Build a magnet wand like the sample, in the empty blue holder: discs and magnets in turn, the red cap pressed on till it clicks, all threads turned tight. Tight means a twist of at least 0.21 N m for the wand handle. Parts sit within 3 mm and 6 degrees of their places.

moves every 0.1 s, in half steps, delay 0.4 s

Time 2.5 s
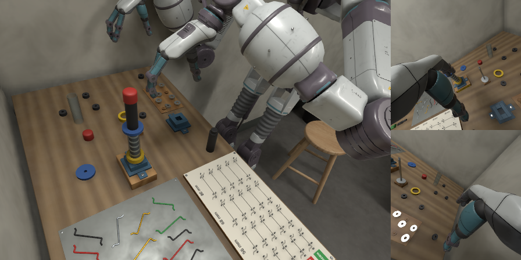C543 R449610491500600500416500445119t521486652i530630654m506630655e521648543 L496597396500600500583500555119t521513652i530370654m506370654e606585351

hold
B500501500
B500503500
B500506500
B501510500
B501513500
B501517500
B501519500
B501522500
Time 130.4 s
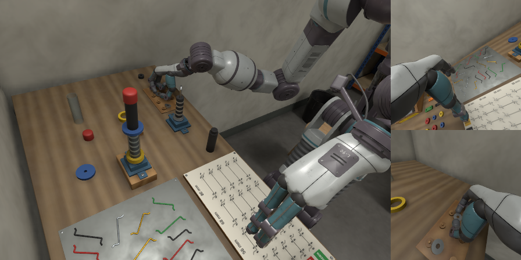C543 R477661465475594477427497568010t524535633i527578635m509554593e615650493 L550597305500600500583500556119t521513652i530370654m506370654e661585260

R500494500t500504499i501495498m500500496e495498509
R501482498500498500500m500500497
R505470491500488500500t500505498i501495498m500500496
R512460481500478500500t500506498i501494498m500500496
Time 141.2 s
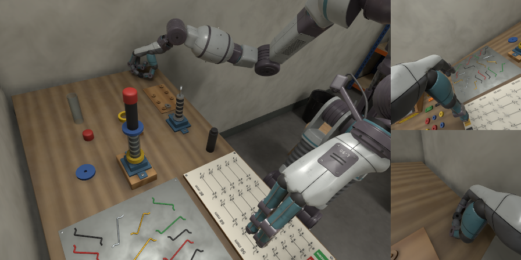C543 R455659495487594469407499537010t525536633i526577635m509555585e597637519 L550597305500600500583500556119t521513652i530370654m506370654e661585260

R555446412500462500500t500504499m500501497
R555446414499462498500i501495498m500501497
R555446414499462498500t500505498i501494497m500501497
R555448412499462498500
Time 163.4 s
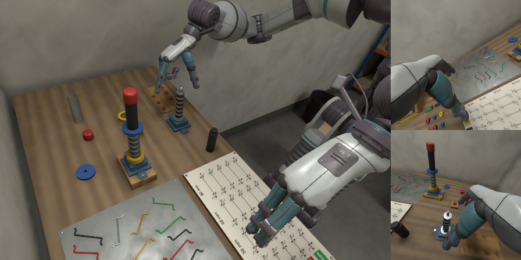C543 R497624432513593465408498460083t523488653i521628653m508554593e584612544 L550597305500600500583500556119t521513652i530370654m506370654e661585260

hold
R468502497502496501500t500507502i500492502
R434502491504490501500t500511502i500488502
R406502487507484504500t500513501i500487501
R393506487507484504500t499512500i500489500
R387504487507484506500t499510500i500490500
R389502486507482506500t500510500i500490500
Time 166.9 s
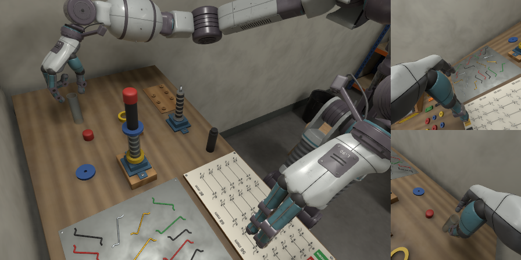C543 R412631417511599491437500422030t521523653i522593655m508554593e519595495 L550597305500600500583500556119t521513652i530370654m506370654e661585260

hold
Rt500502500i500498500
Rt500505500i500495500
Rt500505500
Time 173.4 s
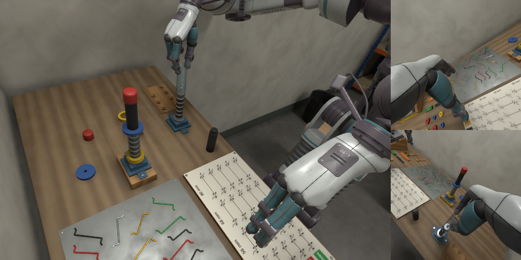C543 R500602425511599492440500420014t522535653i523582655m509556578e556590545 L550597305500600500583500556119t521513652i530370654m506370654e661585260

R500556500t500511498i502488497
R502536501t500507499i501493499
R500516500t500506499i501495499m500500501
R500506500i501494499
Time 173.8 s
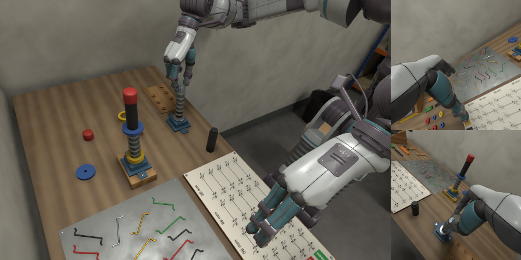C543 R500619425512599492440500420014t523535653i523582655m509556578e562597545 L550597305500600500583500556119t521513652i530370654m506370654e661585260

hold
hold
Rt500504499i501495499
Rt500501500i500498500
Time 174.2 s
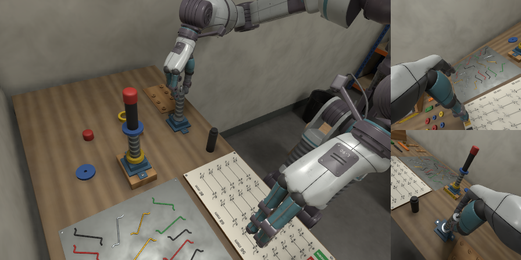C543 R500625425511599492440500420014t522534653i523582655m509556579e566600545 L550597305500600500583500556119t521513652i530370654m506370654e661585260

Rt500499500i500501500
hold
Rt500499500i500501500
Rt500499500i500501500
Rt500497500i499503500
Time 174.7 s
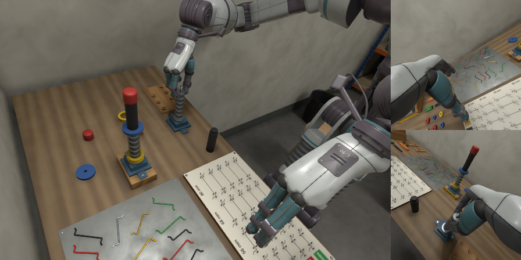C543 R500625425511599492440500420015t522534653i523583655m509556579e566600545 L550597305500600500583500556119t521513652i530370654m506370654e661585260

Rt500494500i499506500m500499504
Rt500491500i499508500m500500507
Rt499490500i499510500m500500507
Rt499489500i499510500m500500507
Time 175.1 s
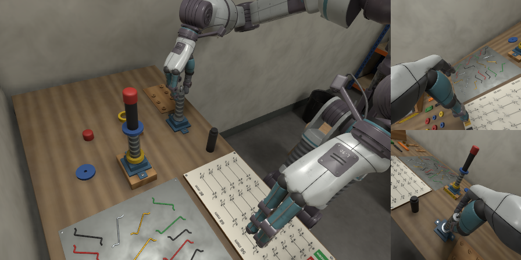C543 R500625425511599492440500420018t522532653i523584655m509556579e566600545 L550597305500600500583500556119t521513652i530370654m506370654e661585260

Rm500499506
Rm500499505
hold
hold
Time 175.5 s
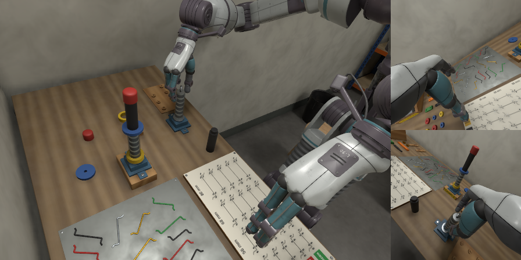C543 R500625425511599492440500420031t522523653i522593655m509555586e566600545 L550597305500600500583500556119t521513652i530370654m506370654e661585260

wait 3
R498498501
R485496510
R469498520
R446508526497500495500
R426520526492502491500
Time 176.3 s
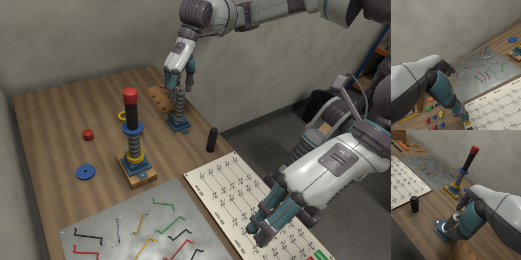C543 R500625425511599492440500420041t521516654i521600655m509554592e566600545 L550597305500600500583500556119t521513652i530370654m506370654e661585260

R409536517489502486500e475516472
R400550508486502483500e465526456
R397556503485502481500e460530446
R397558503485504481500
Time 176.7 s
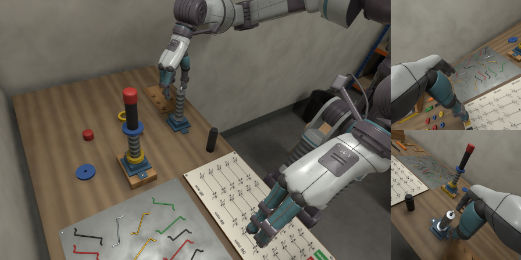C543 R494625429512599491440500420041t521516654i521600655m509554592e565599545 L550597305500600500583500556119t521513652i530370654m506370654e661585260

R399556504485504481500
R401556504485502481500
R414550502488502484500
R431540501491502489500
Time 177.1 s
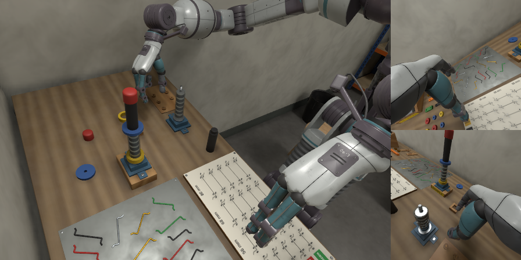C543 R474635431524595482439500421041t521516654i521600655m509554592e558603537 L550597305500600500583500556119t521513652i530370654m506370654e661585260

R462522501495502494500
hold
hold
hold
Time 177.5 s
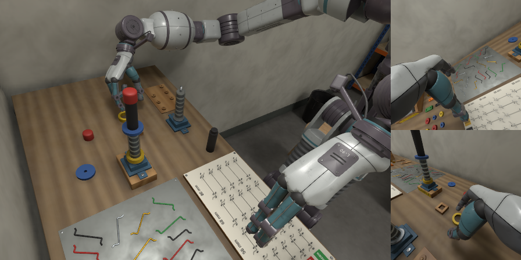C543 R455646431538588471438500421041t521516654i521600655m509554592e547609522 L550597305500600500583500556119t521513652i530370654m506370654e661585261

hold
R498502499
hold
hold
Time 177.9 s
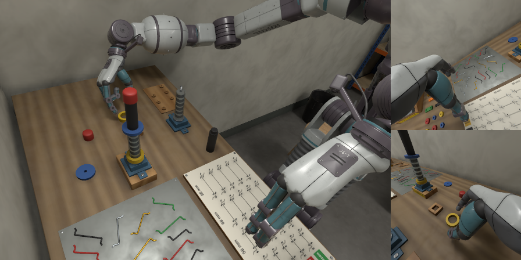C543 R450648431540586469438500422041t521516654i521600655m509554592e544610518 L550597305500600500583500556119t521513652i530370654m506370654e661585261

hold
R502510486
R504520472
R504528474
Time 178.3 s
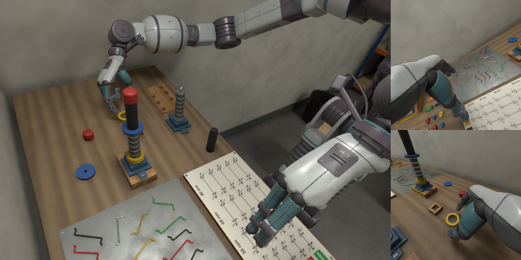C543 R450649431539586469438500422041t521516654i521600655m509554592e544610518 L550597305500600500583500556119t521513652i530370654m506370654e661585260

R500528485
R500526494
R501522498
R502514501
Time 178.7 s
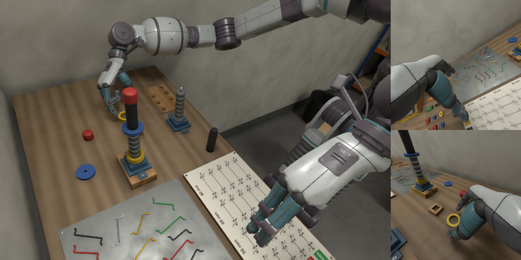C543 R450651429540586469438500422041t521516654i521600655m509554592e544611516 L550597305500600500583500556119t521513652i530370654m506370654e661585261

hold
Ri500500499
R500504500
Rt500503500i500499500
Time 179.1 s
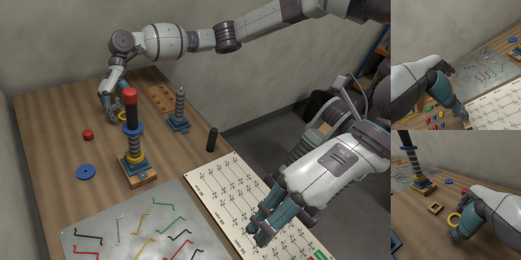C543 R450656426540586469438500422041t521516654i521600655m509554592e544613514 L550597305500600500583500556119t521513652i530370654m506370654e661585260

Rt500505500i500496500
Ri500495500
Rt499505500i500495500
Ri500495500
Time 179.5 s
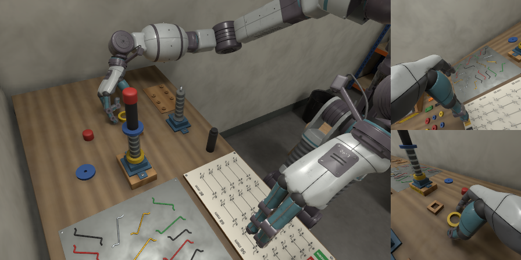C543 R450656427540587469438500422041t522516653i521600654m509554592e544613514 L550597305500600500583500556119t521513652i530370654m506370654e661585261

Rt499504500i500495500
Rt499504500i501495500
Rt499505499i501495500
Rt499505499i501495500
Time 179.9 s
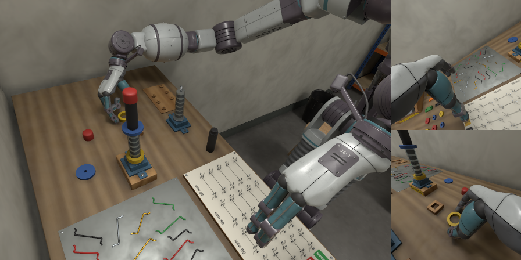C543 R450656427539586469438500422035t522520654i521595655m509554592e544613514 L550597305500600500583500556119t521513652i530370654m506370654e661585261

Rt499505500i500495500
Rt499502500i500498500
Rt499506499i500495499m500500498
Rt500509498i501491498m500499496
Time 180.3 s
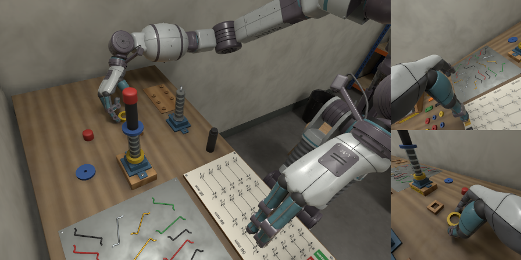C543 R450656427540586469438501422029t522522653i522590655m509554592e544613514 L550597305500600500583500556119t521513652i530370654m506370654e661585261

Rt500510498
Rt500511498i501491498m500500496
R500494500m500500496
R504484499m500500496
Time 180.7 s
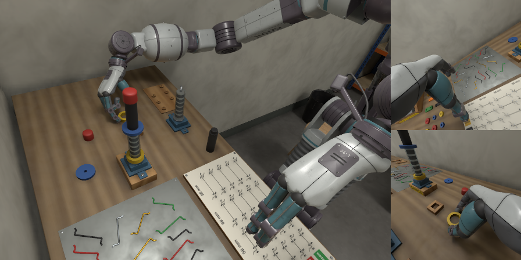C543 R450656427540586469438500422028t522523653i522588655m509554591e544613514 L550597305500600500583500556119t521513652i530370654m506370654e661585261

R518462501t500510499m500500496
R536446504
R556432508i501490499m500500496
R568426510500498500500
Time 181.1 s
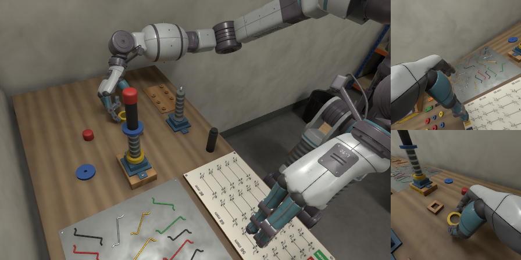C543 R450656427539586469438500422026t522524653i522588654m509554586e544613514 L550597305500600500583500556119t521513652i530370654m506370654e661585261

R574424511
R574424509498496499500m500502498
R574424509
R574424509
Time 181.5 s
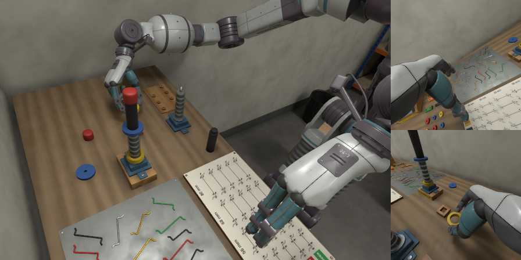C543 R457646427539587469437500422027t522524653i522588655m509554582e548610521 L550597305500600500583500556119t521513652i530370654m506370654e661585260

R574424509499498498500
R574426509
R564434509501496498500
R548450508
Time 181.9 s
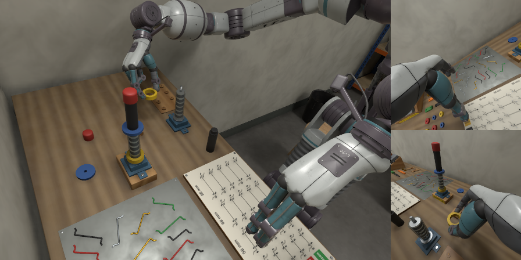C543 R475628430538587469439499421027t522524653i522588655m509556579e555605534 L550597305500600500583500556119t521513652i530370654m506370654e661585261

R526472505
hold
hold
R498500499499500498500
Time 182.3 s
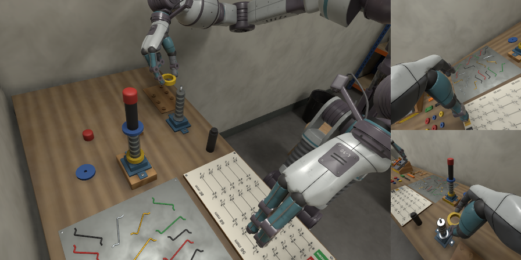C543 R489613431539587470440499420027t522524653i522588655m509556579e561600542 L550597305500600500583500556119t521513652i530370654m506370654e661585260

hold
hold
hold
R514502489
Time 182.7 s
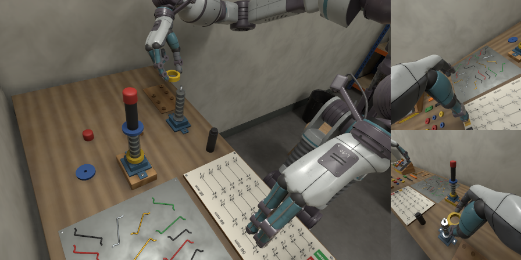C543 R491611432539587470440500420027t522524653i522588655m509556579e562599543 L550597305500600500583500556119t521513652i530370654m506370654e661585261

R525504478
R533506472
R533508474
R524522482
R514532489e517524492
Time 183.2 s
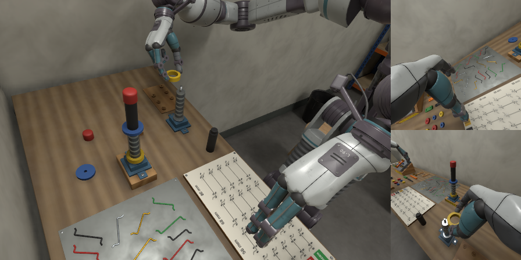C543 R492611431540586470440500420027t522524653i522588655m509556579e563600543 L550597305500600500583500556119t521513652i530370654m506370654e661585261

R506532495
R501526498
R500518500
R500514500
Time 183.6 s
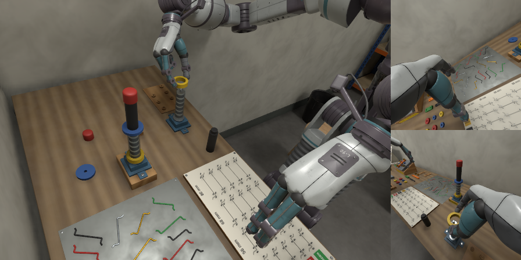C543 R498613426540587470440500420027t522524653i522588655m509556579e564601543 L550597305500600500583500556119t521513652i530370654m506370654e661585260

R500512500
R500510500
R499508502
R499502502t502510499i501490498
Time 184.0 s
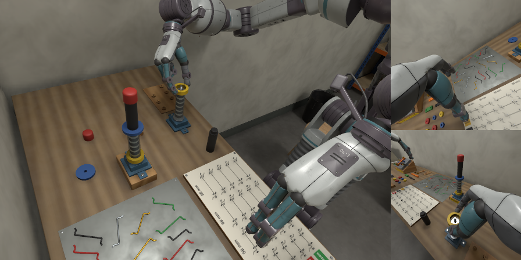C543 R499619425540586470440500420027t522524653i522588655m509556579e567605542 L550597305500600500583500556119t521513652i530370654m506370654e661585260

hold
hold
R500528500
R500556500
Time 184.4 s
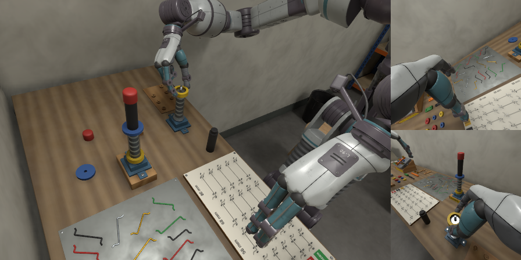C543 R499621425540586470440500420027t522524653i522588655m509556579e568606542 L550597305500600500583500556119t521513652i530370654m506370654e661585260

R500574500
R500574500
R500578500
R500574500
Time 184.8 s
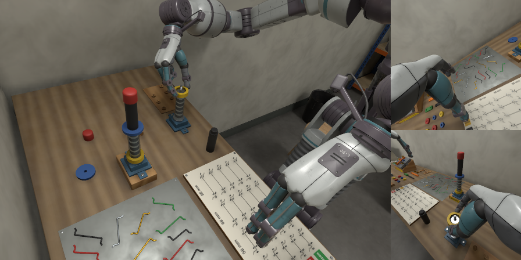C543 R499621425540586470440500420027t523524653i522588655m509556579e568606541 L550597305500600500583500556119t521513652i530370654m506370654e661585260

R500556500
R500536500
R500516500
hold
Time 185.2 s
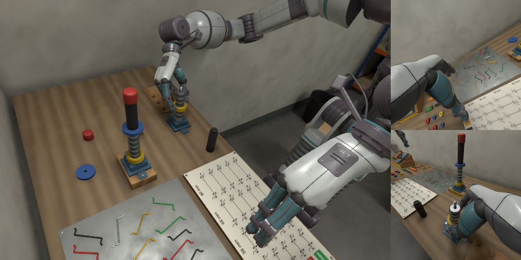C543 R499639425540586470440500420027t523524653i522588655m509556579e573611539 L550597305500600500583500556119t521513652i530370654m506370654e661585260

R500500500
R500500500
Rt500507499i501493499
Rt500502500i500498500
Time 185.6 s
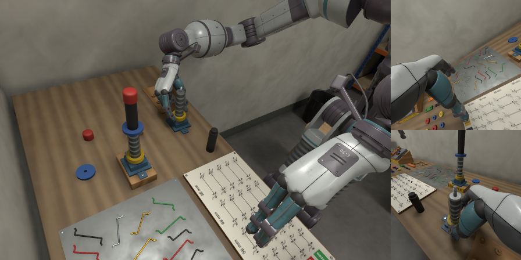C543 R499648425540586470440500420027t523524653i522588655m509556579e575614538 L550597305500600500583500556119t521513652i530370654m506370654e661585260

Rt500499500i500501500
hold
Rt500499500
Ri500501500
Rt500497500i499503500
Rt500494500i499508500m500499504
Rt499492500i499510500m500500507
Rt499495500m500500507
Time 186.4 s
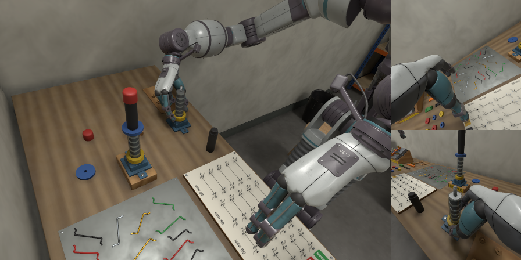C543 R499648425540586470440500420030t523522653i522589655m509556579e575614538 L550597305500600500583500556119t521513652i530370654m506370654e661585260

Rt499499500m500500508
Rm500499506
Rm500499505
hold
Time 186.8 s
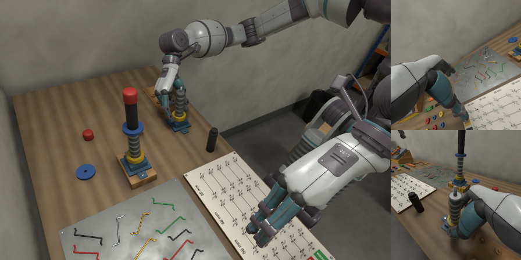C543 R499647425540586470440500420039t522517654i521597655m509555583e575614538 L550597305500600500583500556119t521513652i530370654m506370654e661585260

R498498501
R484496512
R468494522
R457494531m500500501
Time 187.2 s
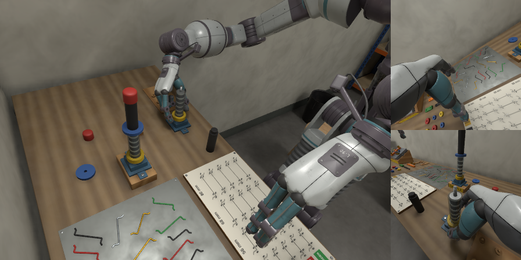C543 R499647425540586470440500420042t521515654i521600655m509554591e575614538 L550597305500600500583500556119t521513652i530370654m506370654e661585260

R457496533
R470496523
hold
hold
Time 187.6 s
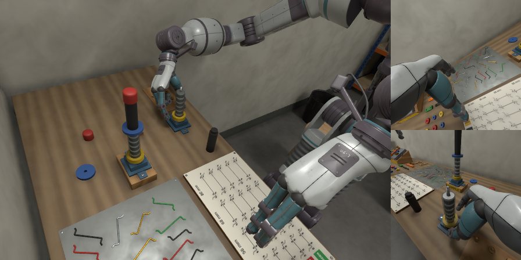C543 R495647428540586470440500420041t521515654i521600655m509554592e574613538 L550597305500600500583500556119t521513652i530370654m506370654e661585260

hold
hold
hold
Rt500497500i500504500
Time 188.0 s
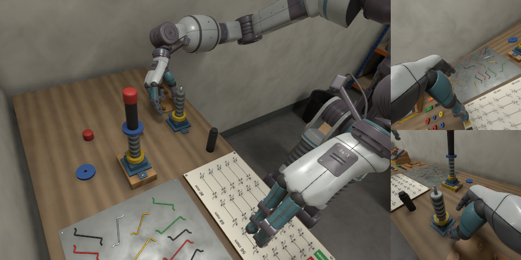C543 R490646432540586470440500420041t521515654i521600655m509554593e571612538 L550597305500600500583500556119t521513652i530370654m506370654e661585260

Rt500488501i500514501
Rt500478500i501519500
Rt501479499i501522497
Rt501484497i501515497
Rt500492498
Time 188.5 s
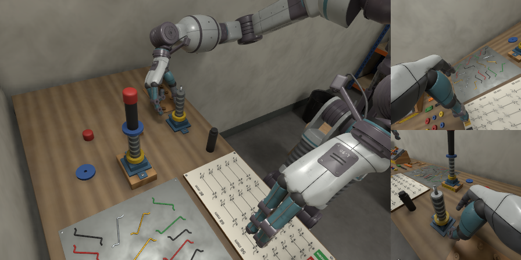C543 R490646432540586470440500420045t521514654i521603655m509554593e571612538 L550597305500600500583500556119t521513652i530370654m506370654e661585260

hold
hold
Rt500499500
R497500495t500507501i500498500
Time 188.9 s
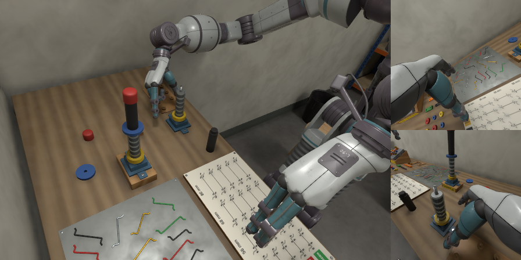C543 R490646432540586470440500420082t522489652i522629653m509554593e571612538 L550597305500600500583500556119t521513652i530370654m506370654e661585260

R478502475503494505500t500510501i500495501
R456504450503488511500t500512501i500493502
R440504428506482516500t500511500i500492501
R431508415507480519500t500511500i500490500e418514417
R428506412507480519500t500511500i500490500
R430506413507480519500t500509499i499490500
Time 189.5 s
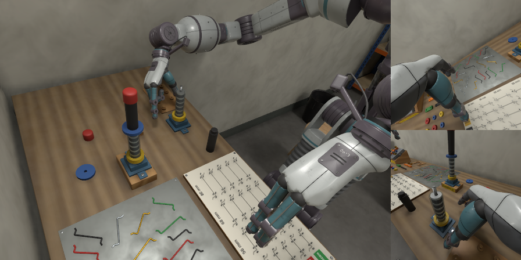C543 R488646430540587471441500419077t521493653i522626653m509554593e569612537 L550597306500600500583500556119t521513652i530370654m506370654e661585260

R428504412506480521500t500508495i499490500
R428506412504478520500t500505495i500490494
R429506410504478520500t500504494i501490489
R430508413506480521500t500501497i501496493
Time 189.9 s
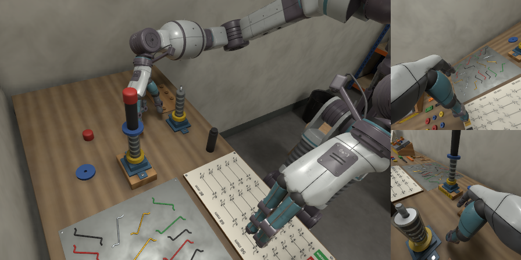C543 R474648414533592480454497411057t521507653i522614654m509554593e552614521 L550597305500600500583500556119t521513652i530370654m506370654e661585261

R430506413506480523500t501501496i501498495
R430506413506480521500t500502498i500499500
R430506413506480521500t500505498i500496500m500500498
R431508415506480521500t500501499i500499500m500501500
